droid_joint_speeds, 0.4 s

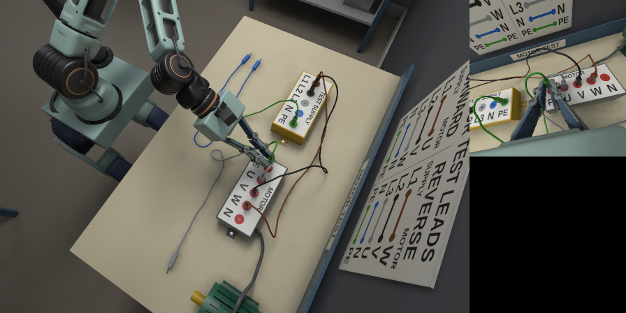R joints -84 58 -97 134 -68 -47 106, 560 65 113, 76 0 -65, -1 -100 0, 11. Torso joints 234. Base. Camera 631 -142 700, -21 28 -94, 86 50 -5

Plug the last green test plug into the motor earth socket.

[0.01, 0.01, 0.03, 0.01, 0.06, 0.00, -0.03, 1.00, 0.000, 0.000, 0.000, 0.000]
